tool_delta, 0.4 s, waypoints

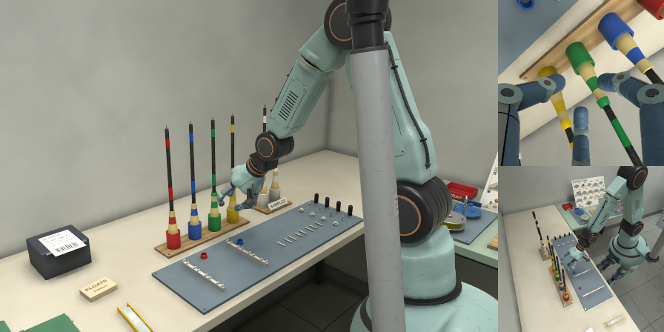R -49 487 1096, -46 79 41, -77 -58 25, 39, tips 0 -27 147, 24 14 147, -24 14 147. Base. Camera 603, 0 33 94, 100 -1 0

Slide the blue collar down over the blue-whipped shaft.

R512469501531521443499t500500499i500500500m500500500 B500500500
